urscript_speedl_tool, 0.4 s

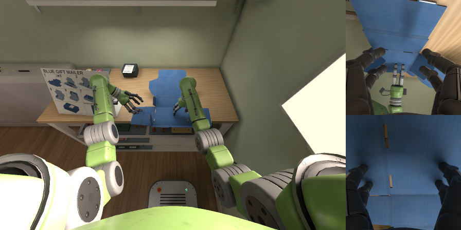R 81 660 483, 0 100 0, -100 0 0, 124, tips 18 -70 146, 18 70 146, -18 70 146, -18 -70 146. L -222 597 484, 62 78 0, -8 6 100, 64, tips 18 40 147, 18 -40 147, -18 -40 147, -18 40 147. Base. Head 0 55. Camera 1535, 0 82 57, 100 0 0

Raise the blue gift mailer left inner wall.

speedl(in_tool([0.000, 0.000, 0.000, 0.00, 0.00, 0.00]), a=5) # right
rq_move(11) # right
set_thumb([0.000, 0.000, 0.000]) # right
set_index([0.000, 0.000, 0.000]) # right
set_middle([0.000, 0.000, 0.000]) # right
set_ring([0.000, 0.000, 0.000]) # right
speedl(in_tool([0.051, -0.065, -0.018, -0.09, 0.10, -1.05]), a=5) # left
rq_move(125) # left
set_thumb([0.000, 0.000, 0.000]) # left
set_index([0.000, 0.000, 0.000]) # left
set_middle([0.000, 0.000, 0.000]) # left
set_ring([0.000, 0.000, 0.000]) # left
set_base([0.000, 0.000, 0.000])
set_head([0.00, 0.00])
